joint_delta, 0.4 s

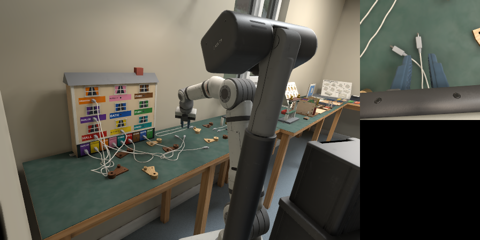R joints -6 16 93 -18 50 42, 654 6 856, 40 -20 -89, -45 -89 0, 24. Torso joints 194. Base. Camera -331 391 1246, 89 -32 -32, -31 -95 9

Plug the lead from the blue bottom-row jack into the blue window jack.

R499512557400378584500 B500500500
